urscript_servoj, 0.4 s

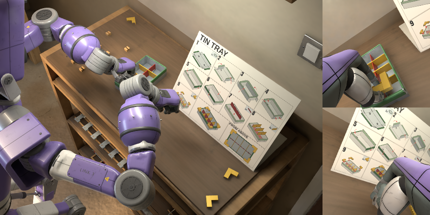R joints 124 72 -74 125 -115 91 -112, 497 -287 149, 0 0 -100, 95 -31 0, 0, tips 21 44 80, 17 48 124, 6 44 74, -10 40 66. L joints 123 12 -86 104 54 -101 97, 516 -58 90, 1 1 -100, -99 -16 -1, 3, tips 15 -34 124, 16 -59 126, 6 -44 65, -10 -42 57. Torso joints 328. Base. Camera -17 -835 1184, 40 44 -80, 73 -68 -1
servoj([2.1608, 1.2500, -1.2927, 2.1799, -2.0060, 1.5798, -1.9529]) # right
rq_move(255) # right
set_thumb([0.021, 0.044, 0.080]) # right
set_index([0.017, 0.048, 0.124]) # right
set_middle([0.006, 0.044, 0.074]) # right
set_ring([-0.010, 0.040, 0.066]) # right
servoj([2.1464, 0.2022, -1.5001, 1.8202, 0.9394, -1.7559, 1.6925]) # left
rq_move(248) # left
set_thumb([0.015, -0.034, 0.124]) # left
set_index([0.016, -0.059, 0.126]) # left
set_middle([0.006, -0.044, 0.065]) # left
set_ring([-0.010, -0.042, 0.057]) # left
set_torso([0.328])
set_base([0.000, 0.000, 0.0000])

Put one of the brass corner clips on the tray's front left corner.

servoj([2.1565, 1.2521, -1.2951, 2.1807, -2.0085, 1.5748, -1.9522]) # right
set_thumb([0.022, 0.044, 0.081]) # right
set_index([0.017, 0.047, 0.124]) # right
set_middle([0.006, 0.043, 0.074]) # right
servoj([2.1534, 0.1407, -1.5283, 1.7945, 0.9417, -1.7293, 1.7029]) # left
rq_move(255) # left
set_thumb([0.016, -0.046, 0.120]) # left
set_index([0.018, -0.047, 0.122]) # left
set_middle([0.006, -0.045, 0.062]) # left
set_ring([-0.010, -0.043, 0.056]) # left
set_torso([0.330])
